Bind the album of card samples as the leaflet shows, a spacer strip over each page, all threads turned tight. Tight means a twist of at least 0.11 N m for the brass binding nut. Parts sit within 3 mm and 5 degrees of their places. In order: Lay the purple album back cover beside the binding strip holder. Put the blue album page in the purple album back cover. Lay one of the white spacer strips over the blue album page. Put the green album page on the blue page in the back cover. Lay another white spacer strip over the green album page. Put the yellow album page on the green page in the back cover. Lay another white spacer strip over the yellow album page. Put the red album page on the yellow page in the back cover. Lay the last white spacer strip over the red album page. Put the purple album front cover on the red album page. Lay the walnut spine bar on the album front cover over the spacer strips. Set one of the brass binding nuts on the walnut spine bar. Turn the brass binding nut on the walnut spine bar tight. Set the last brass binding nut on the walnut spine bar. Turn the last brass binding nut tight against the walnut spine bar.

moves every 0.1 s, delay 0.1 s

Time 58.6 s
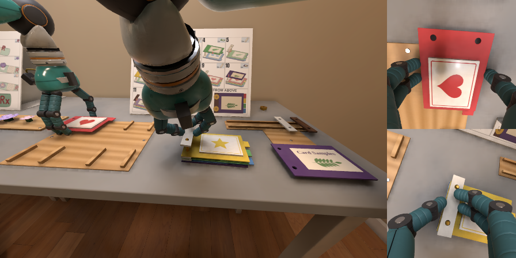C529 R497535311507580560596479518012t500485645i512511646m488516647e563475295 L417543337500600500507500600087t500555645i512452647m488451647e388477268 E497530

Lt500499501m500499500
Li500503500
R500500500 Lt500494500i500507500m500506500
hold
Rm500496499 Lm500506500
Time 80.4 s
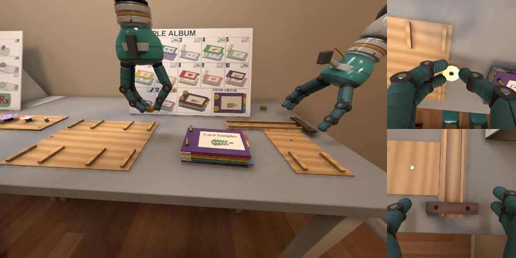C529 R579536336456590504498495600114t500434646i512565647m488565647e625470264 L474527326500600500600500500015t500518645i512487646m488485646e413477283 E497530

R502504501
hold
hold
R499506499500499500500t500508500i500493500m500492500
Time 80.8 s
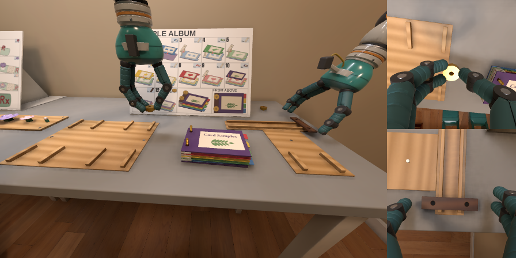C529 R579538337456590504498495600114t500434646i512565647m488565647e625470264 L474527326500600500600500500015t500518645i512487646m488485646e413477283 E497530

R499511498500498500500t500512500i500489500m500488500
R499509498i500489500m500488500
R500503500t500507500i500489500m500488500
Rt500504500i500489500m500495500
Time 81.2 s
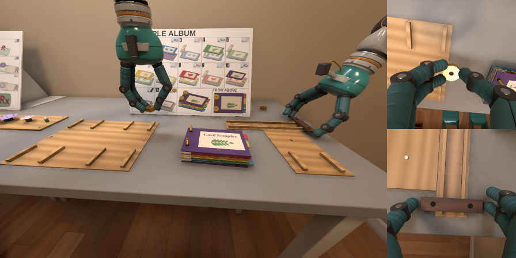C529 R579541336456590503496495600092t500445646i512555647m488553647e624472264 L474527326500600500600500500015t500518645i512487646m488485646e413477283 E497530

Rt500504500i500496500m500495500
Rt500493500i500496500m500501500
Rt500498500i500499500m500497500
Rt500501500i500498500m500496500
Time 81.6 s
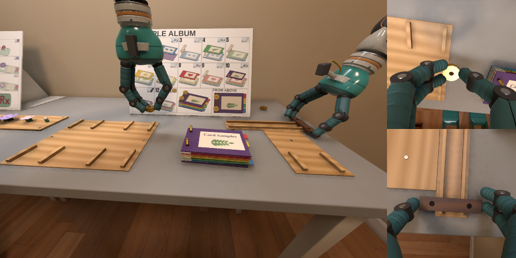C529 R579541336456590503496495600088t500444646i512547647m488550647e624472264 L474527326500600500600500500015t500518645i512487646m488485646e413477283 E497530

Rt500507500i500496500m500493500
Ri500495500m500494500
Rt500506500m500493500
Ri500497500m500492500
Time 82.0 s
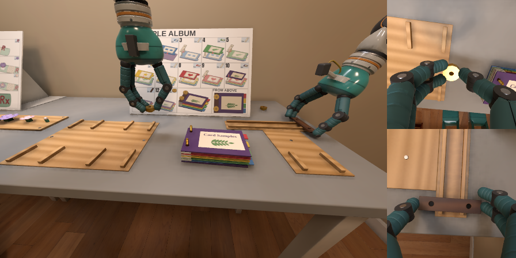C529 R579541336456590503496495600083t500446646i512543647m488549647e624472264 L474527326500600500600500500015t500518645i512487646m488485646e413477283 E497530

hold
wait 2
R500495500
R498489499
R491483497
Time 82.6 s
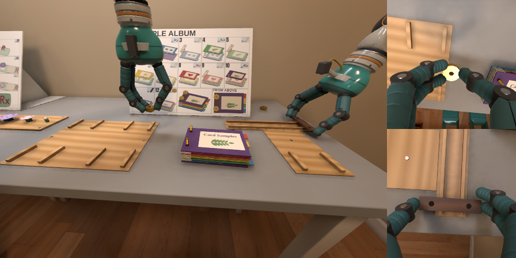C529 R579539336456590503496495600082t500446646i512541647m488549647e624472264 L474527326500600500600500500015t500518645i512487646m488485646e413477283 E497530

R482478495
R471476492
R461478488
R456485486500501500500
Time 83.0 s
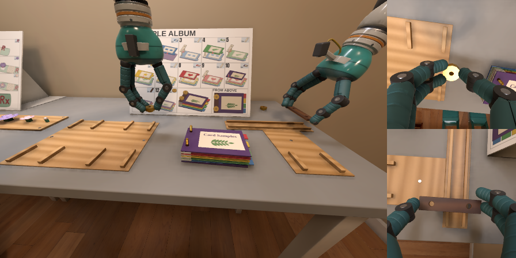C529 R567529332456590503496495600082t500446646i512541647m488549647e624467264 L474527326500600500600500500015t500518645i512487646m488485646e413477283 E497530

R454491487
R452497487e490497512
R452500486
R452500485500501500500
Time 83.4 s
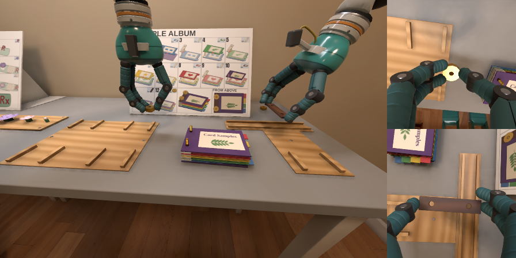C529 R549527327457590504497495600082t500446646i512541647m488549647e622465267 L474527326500600500600500500015t500518645i512487646m488485646e413477283 E497530

R453500486
R453500486500501501500
R452501486500501501500
R452501486
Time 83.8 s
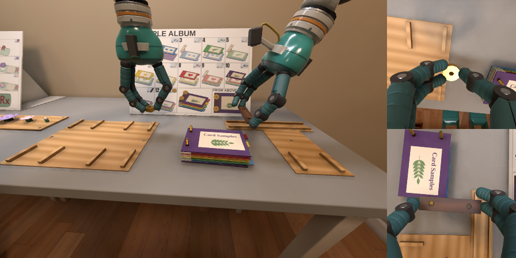C529 R525527320456590504499495600082t500446646i512541647m488549647e612467277 L474527326500600500600500500015t500518645i512487646m488485646e413477283 E497530

R452500486500501500500e472500521
R453501486
R455502487
R465505489 Li500504498m500507497
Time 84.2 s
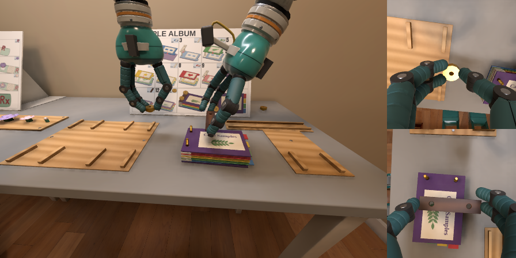C529 R506527315457590505500495600082t500446646i512541647m488549647e603468284 L474527326500600500600500500015t500518645i512487646m488485646e413477283 E497530

R477508493500501500500
R489509497
R497507499
R501504500
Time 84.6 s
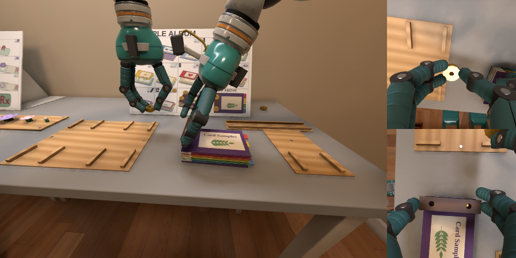C529 R498531312457590505501495600082t500446646i512541647m488549647e594471288 L475527326500600500600500500015t500519645i512487646m488486646e413477283 E497530

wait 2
R500500500
hold
R499500500
R499501500
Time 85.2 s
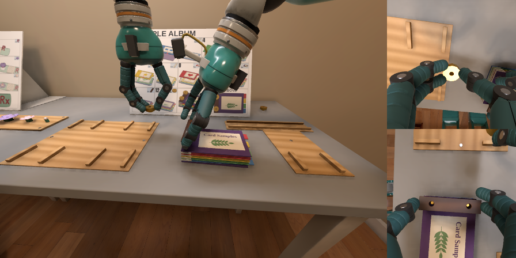C529 R498531312457590505501495600082t500446646i512541647m488549647e594471288 L474527326500600500600500500015t500519645i512487646m488486646e413477283 E497530

R499503500
R500505500
R500509500
R500512499
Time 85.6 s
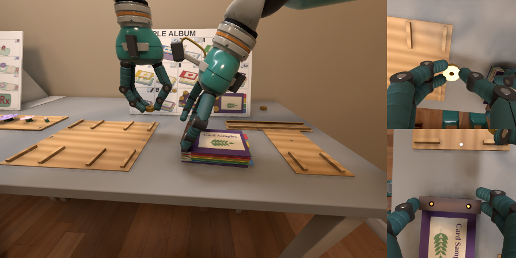C529 R497534312457590505501495600082t500446646i512541647m488549647e594472288 L474527326500600500600500500015t500519645i512487646m488486646e413477283 E497530

R500509499
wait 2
R500499500t500504500m500494500
Rt500501500m500498500
Rt500499500i500501500m500501500
R500499500t500498500i500503500m500502500
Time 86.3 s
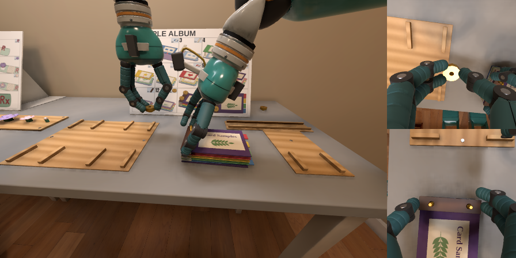C529 R497536312457590505501495600083t500445645i512541647m488549646e594473288 L474527326500600500600500500015t500519645i512487646m488486646e413477283 E497530

Rt500497500i500504500m500503500
R500498500t500496500i500505500m500504500
R500494500t500494500i500515500m500508500
R501488500t500497500i500513500m500506500 L501500500
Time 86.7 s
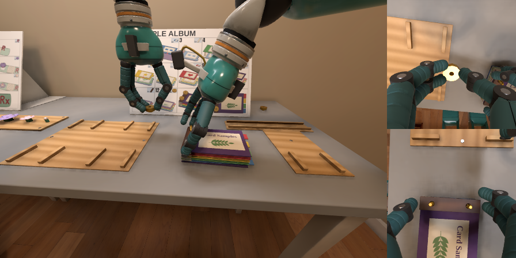C529 R497535312457590505501495600090t500442646i512546647m488553647e594473288 L474527326500600500600500500015t500519645i512487646m488486646e413477283 E497530

R504483500500500502500t500499500 L505500497
R510482499501500505500t500501500 L511499494
R524491496501500510500 L520498490e511497504
R537502495501500513500 L526498488e515497506
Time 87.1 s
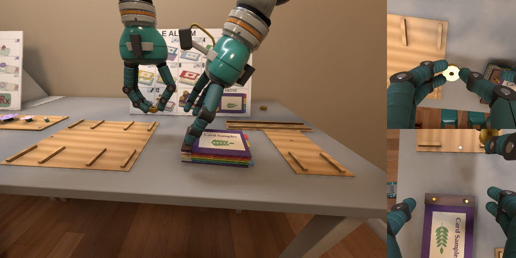C530 R506530305450586506502494600100t500441646i512557647m488557647e606472278 L483528318500600500600500500015t500519645i512487646m488486646e419478278 E497530

R544509494501500515500e552508460 L529498486
R544511494501500515500 L528499486
R533508496501500510500 L528498486
R521506497501500506500 L527500486
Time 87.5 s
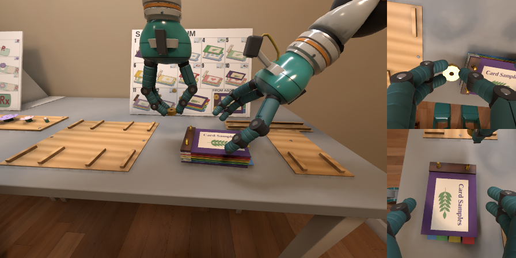C529 R519532309435575507503493600100t500441646i512557647m488557647e619474270 L490526318500600500600500500015t500519645i512487646m488486646e422477286 E497530

R510503499 L522503490
L515507493
L508508496
L503508498
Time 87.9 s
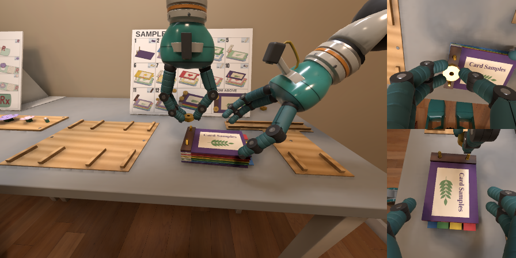C529 R522533309432573508503492600100t500441646i512557647m488557647e624475265 L499528314500600500600500500015t500519645i512487646m488486646e429478287 E497530

L500505500
hold
hold
hold
L500500501500499500500
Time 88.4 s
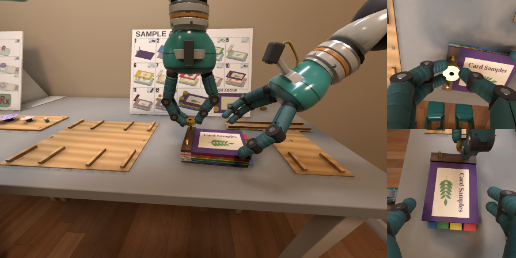C529 R522533309432573508503492600100t500441646i512557647m488557647e624475265 L499530314500600500600500500015t500519645i512487646m488486646e429480287 E497530

L500502503500498500500
L500502504500498500500
L501503504500498500500
L501502505500497500500
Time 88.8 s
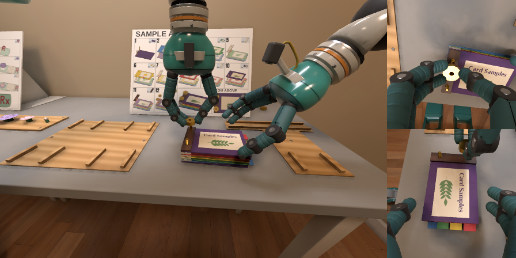C529 R522533309432573508503492600100t500441646i512557647m488557647e624475265 L499530315500600500600500502015t500519645i512487646m488486646e430480287 E497530

L501503505500497500500
L501503503500498500500
L500504501
L500505501
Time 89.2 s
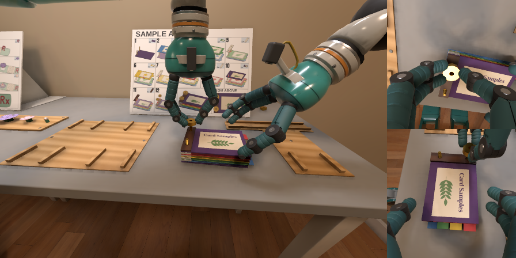C529 R522533309432573508503492600100t500441646i512557647m488557647e623475265 L499532317500600500600500506015t500519645i512487646m488486646e431480287 E497530

L500505501
L500505500
L500505500
L500504500
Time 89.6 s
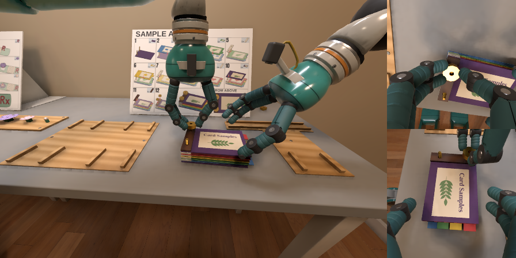C529 R522533309432573508503492600100t500441646i512557647m488557647e623475265 L499534317500600500600500506015t500518645i512487646m488486646e431482287 E497530

L500502500
hold
hold
R500506500 L500501500500512500500t500491497i500505498m500509497
R500511500 L500500500500526500500t500490497i500506498m500510497
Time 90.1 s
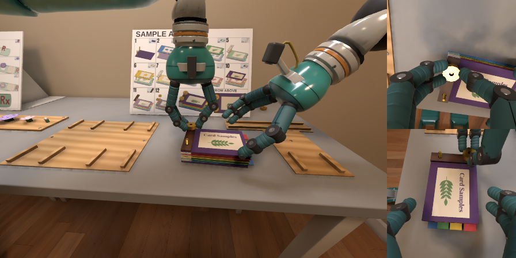C529 R522534309432573508503492600100t500441646i512557647m488557647e623475265 L500534317500600500600500499015t500518645i512487646m488486646e431482287 E497530

R501514500 L500500501500542500500
R501514500 L500500501500554500500t500489496e500492502
R500512500 L501500501499558500500
R499508500 L501500501499558500500
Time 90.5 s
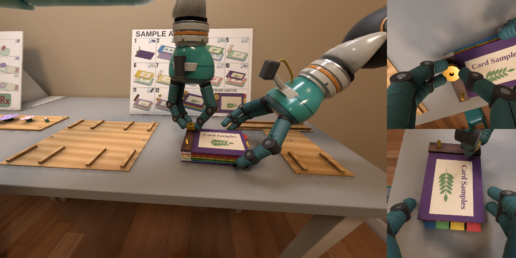C529 R523539309432573508503492600100t500441646i512557647m488557647e623478265 L500534317500600500580500440015t500518645i512488646m488486646e431480287 E497530

R500504500 L501500501500559499500
L501500501500559499500
L501500500500559500500e501493501
L502500500499559500500
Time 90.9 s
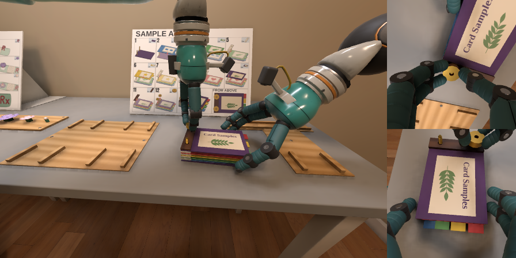C529 R522540309432573508503492600100t500441646i512557647m488557647e623479265 L500534317500600500505500400015t500518645i512488646m488486646e431478288 E497530

R500501500 L502500500499559500500
L501501499499559499500
L501500498499559499500
L501500498500559500500e500494501
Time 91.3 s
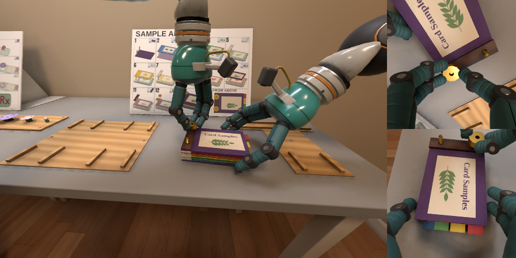C529 R522541309432573508503492600100t500441646i512557647m488557647e623479265 L500534317500600500425500433015t500518645i512488646m488486646e431476288 E497530

L501500499500559500500
L500500499499557500500
L500500499499543500500
L500500499500528500500
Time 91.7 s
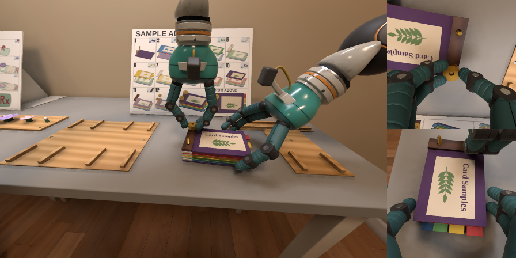C529 R522541309432573508503492600100t500441646i512557647m488557647e623479265 L500534317500600500401500512015t500518645i512488646m488486646e431475288 E497530

L500500499500521500500
L500500500500519500500
L500500500500519500500
L500500500500519500500
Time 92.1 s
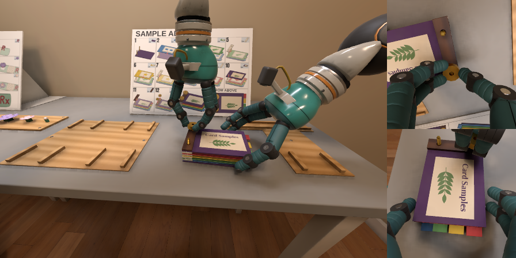C529 R522540309432573508503492600100t500441646i512557647m488557647e623479265 L500534317500600500410500543015t500518645i512488646m488486646e431474288 E497530

L500500500500519500500
L499500500499519500500e499496500
L499500500499519500500
L500500499500520500500
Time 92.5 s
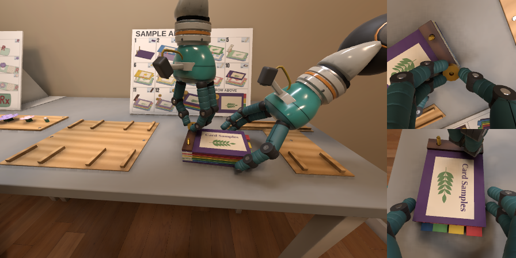C529 R522540309432573508503492600100t500441646i512557647m488557647e623479265 L500534317500600500426500568015t500518645i512487646m488486646e431474288 E497530

R500500500 L500500499500520500500
L499500500500522500500
L499500500500535500500
L499500500500550500500
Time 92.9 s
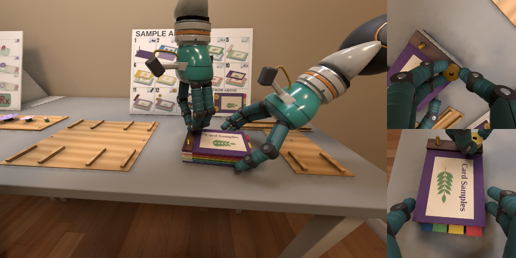C529 R523540309432573508503492600100t500441646i512557647m488557647e623479265 L500534316500600500462500593015t500518645i512488646m488486646e431473288 E497530

L499500500499558500500
L499500500499559500500e499495500
L499500500500559499500
L499500501500557499500
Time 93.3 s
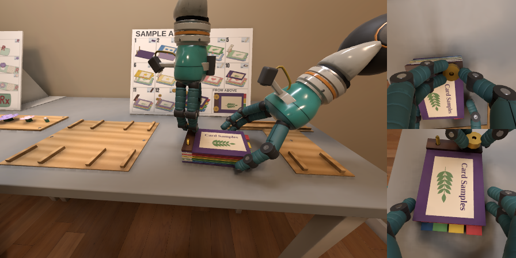C529 R523540309432573508503492600100t500441646i512557647m488557647e623479265 L500534316500600500547500588015t500518645i512487646m488486646e430472288 E497530

L499500501500549500500
L499500501500538500500
L500500500500522500500
hold
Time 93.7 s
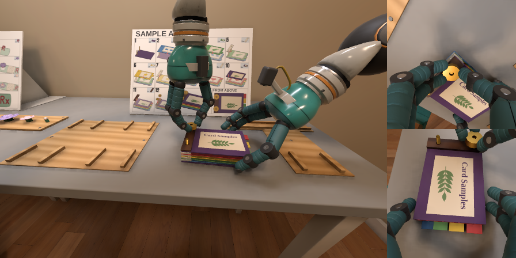C529 R522540309432573508503492600100t500441646i512557647m488557647e623479265 L499534317500600500587500549015t500518645i512487646m488486646e430472288 E497530

hold
Rt500505500i500497500m500496500 Lt500492497i500504499m500508497
Rt500513500i500489500m500488500 L500500500500499500500t500497499i500501500m500503499
Rm500488500 L500500500500498500500t500501500i500499500m500499500
Rt500509500i500489500m500489500 L500500500500496500500t500502500i500498500m500498500
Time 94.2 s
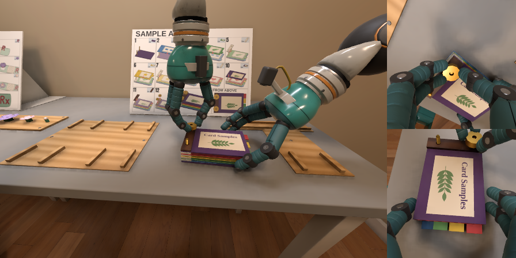C529 R522540309432573508503492600092t500445646i512554647m488554647e623479265 L499534317500600500587500549015t500518645i512487646m488486646e430472288 E497530

Rt500497500i500500499m500499500 L500500500500488500500t500503500i500497500m500497500
Rt500501500i500498500m500496500 L500500500500476500500t500504500i500496500m500496500e501497500
Rm500497500 L501499500500462500500t500506500i500491500m500492500
Rt500507500i500495500m500495500 L501498500500451500500t500503500
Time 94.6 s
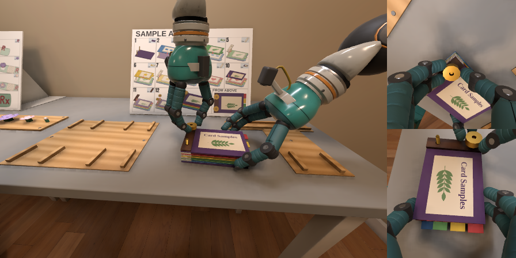C529 R522540309432573508503492600088t500446646i512552646m488550646e623479265 L499534317500600500576500565022t500522646i512484646m488483646e430472288 E497530

Ri500494500m500495500 L500500499500446500500
Rm500494500 L500500500500445500500m500498500
L501499500500445501500e501499501
L501500500500445501500
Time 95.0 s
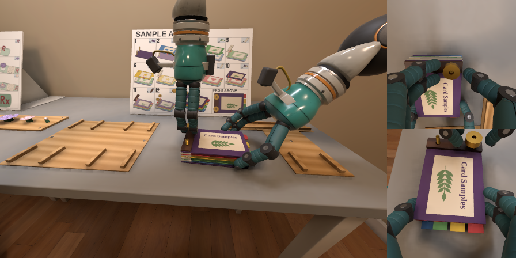C529 R522541309432573508503492600087t500447645i512551646m488550646e623479265 L500534317500600500498500600032t500525646i512477646m488476646e431473288 E497530

L501500500501445500500
L500500500501445500500
L500500501500445501500
L500500501500445500500e502500500
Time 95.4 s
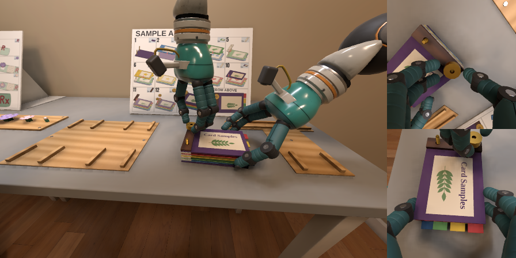C529 R522540309432573508503492600087t500447645i512551646m488550646e623479265 L500534317500600500432500573032t500525646i512476646m488476646e430473288 E497530

L500500500500445500500
L500500500500445500500
L500501500500445500500
L500500500501445501500e500501500
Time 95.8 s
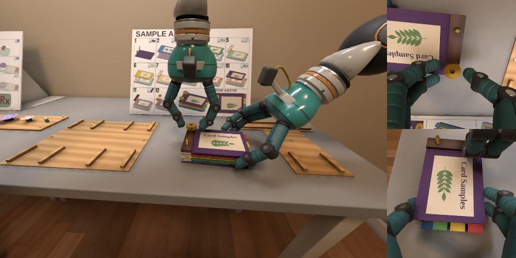C529 R522541309432573508503492600087t500447645i512551646m488550646e623479265 L500534317500600500400500499032t500525646i512476646m488476646e431475288 E497530

L499500500501445501500
L500500500500445500500
L500501500500445500500
L500501500500445500500e500501500
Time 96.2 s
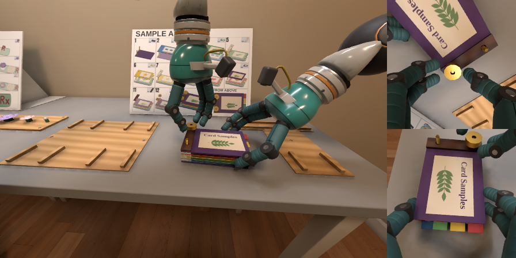C529 R522540309432573508503492600087t500447645i512551646m488550646e623479265 L500534317500600500442500419032t500525646i512476646m488476646e431477288 E497530

L500500500501445500500
L500500500501445501500
L500500499500445501500
L500500500500445500500
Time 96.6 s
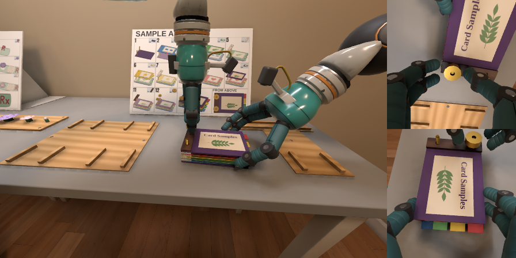C529 R522540309432573508503492600087t500447645i512551646m488550646e623479265 L500534317500600500511500401032t500525646i512476646m488476646e431477288 E497530

L500501500501445500500e500503500
L501502500501445500500
L501501500500445500500
L500501500500447500500
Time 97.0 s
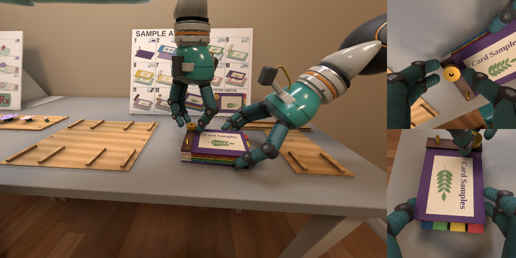C529 R523540309432573508503492600087t500447645i512551646m488550646e623479265 L500534317500600500581500441032t500525646i512476646m488476646e431479287 E497530

L500502500500455501500
L500502500500465501500e501501500
L500505500500480500500
L500507500
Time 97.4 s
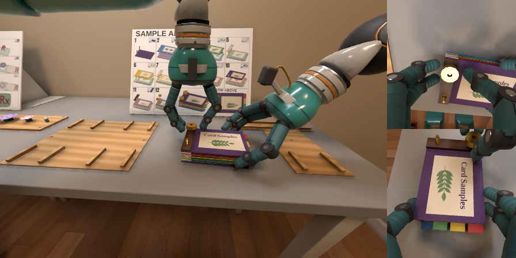C529 R523540309432573508503492600087t500447645i512551646m488550646e623479265 L500535317500600500600500505032t500525646i512476646m488476646e432481287 E497530

L500506500500499500500
hold
hold
L499499500500501501500t500493500i500508500m500508500
L499494500500502501500t500489500i500511500m500512500
